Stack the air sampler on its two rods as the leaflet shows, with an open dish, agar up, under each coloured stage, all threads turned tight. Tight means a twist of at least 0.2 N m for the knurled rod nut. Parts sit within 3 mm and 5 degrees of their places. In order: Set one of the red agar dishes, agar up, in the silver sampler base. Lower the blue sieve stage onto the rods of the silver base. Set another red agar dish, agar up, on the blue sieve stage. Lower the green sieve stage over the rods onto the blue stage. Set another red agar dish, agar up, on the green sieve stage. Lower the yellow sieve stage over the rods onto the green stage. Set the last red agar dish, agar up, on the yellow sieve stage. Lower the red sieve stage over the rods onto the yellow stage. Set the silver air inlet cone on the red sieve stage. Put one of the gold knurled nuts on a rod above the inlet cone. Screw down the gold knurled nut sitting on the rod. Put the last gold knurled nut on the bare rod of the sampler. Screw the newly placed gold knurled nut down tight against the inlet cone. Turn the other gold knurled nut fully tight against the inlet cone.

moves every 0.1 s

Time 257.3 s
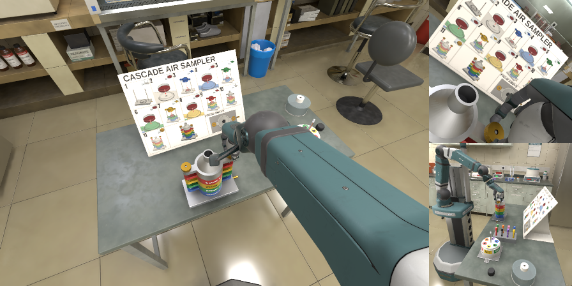C552 R513613327500600500478500598008t509530625i522563625m507544570e541534218 E570552

Rt512517494
Ri497484495
hold
Rt503499500i498502500
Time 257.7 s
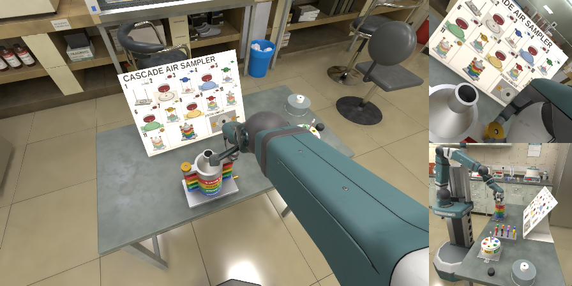C552 R513613327500600500478500598010t516529624i515565625m507544570e541534218 E570552

Rt502495500i499505500
Rt500495500
Rt495498500i505502500
Rt487502500i511498500
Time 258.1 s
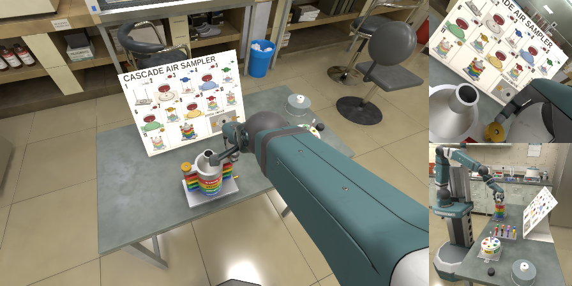C552 R513613327500600500478500598017t515525624i516569625m507544570e541534218 E570552

Rt484506499i515494499
Rt487508499i511492499
Rt497510500i504491499
Rt507513499i496487497
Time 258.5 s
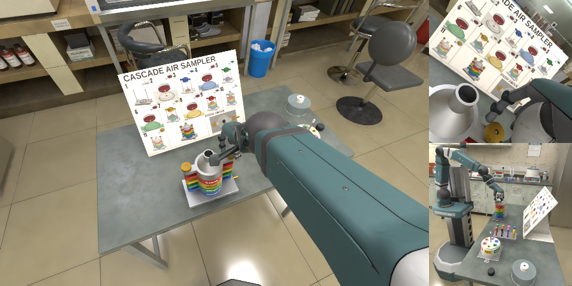C552 R513613327500600500479500598003t500534624i530559624m507544570e541534218 E570552

Rt512516498i492485496
Rt514510499i493489496
hold
Rt514510497i494489495
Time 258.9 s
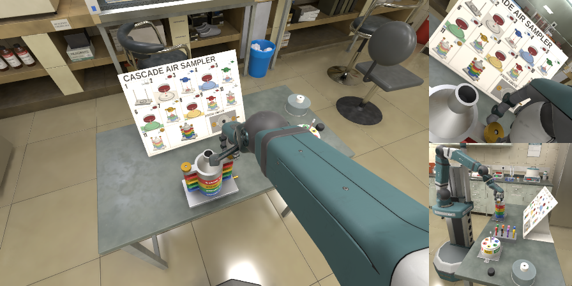C552 R513613327500600500478500598004t504533625i527559625m507544570e541534217 E570552

Rt514512496i494488495
Rt513513495i493488494
Rt513515495
Rt512516494i494486494
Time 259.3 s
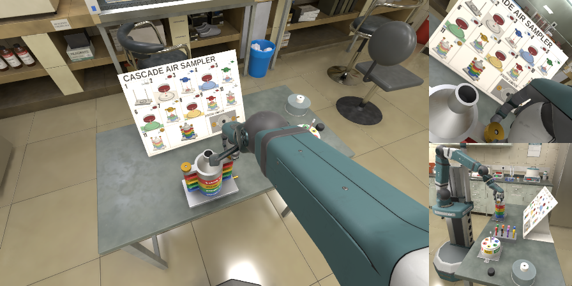C552 R513613327500600500478500598009t510530624i521563625m507544570e541534217 E570552

Rt511517494
Rt510518494i498484495
Rt503500499i498501500
Rt501497499i499504500
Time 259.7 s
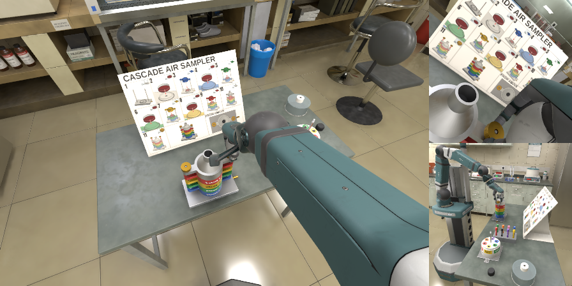C552 R513613327500600500478500598012t516528624i515566625m507544570e541534218 E570552

Rt500496500i499505500
Rt497497500i503503500
Rt490500500i509500500
Rt484504500i514495500
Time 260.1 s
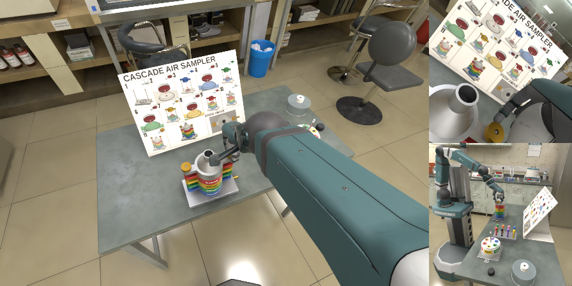C552 R513613327500600500478500598016t510525624i521568625m507544570e541534218 E570552

Rt485507500i514493500
Rt492509500i507492499
Rt503512499i498489498
Rt511515498i493485496
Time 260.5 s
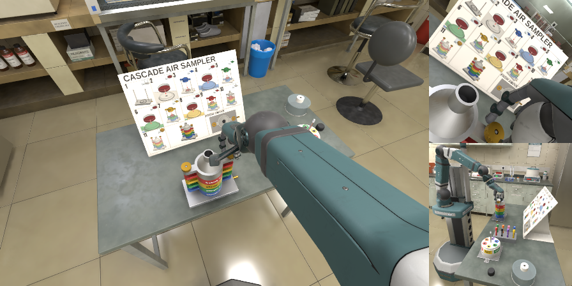C552 R513613327500600500479500598001t500535624i529559624m507544570e541534218 E570552

Rt513515497i493485495
Rt514509499i494489496
Ri493489496
Rt515510498i493489495
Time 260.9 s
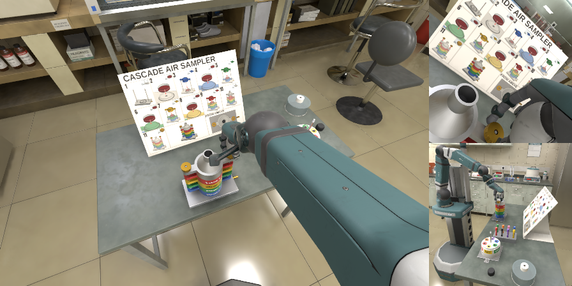C552 R513613327500600500479500598004t503533625i527560625m507544570e541534217 E570552

Rt514512496i493488494
Rt514514495i493487494
Rt514515494
Rt513517494i496485494
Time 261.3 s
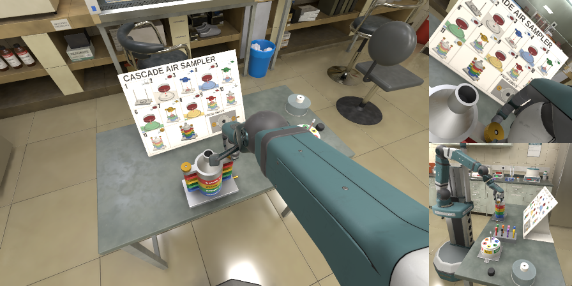C552 R513613327500600500478500598010t511529624i519563625m507544570e541534217 E570552

hold
Rt509518494
Rt503498500i498503500
Rt502495500i498505500
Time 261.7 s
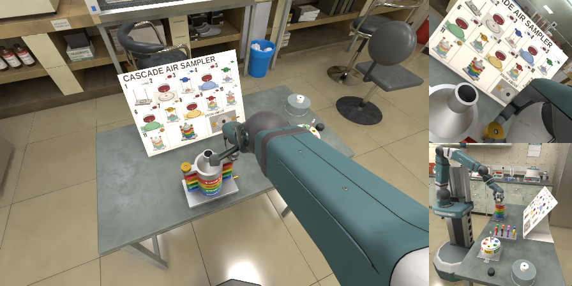C552 R513613327500600500478500598012t516528624i516566625m507544570e541534218 E570552

Rt499496500i499505500
Rt493498500i506502500
Rt486503500i513497500
Rt484507500i515493500
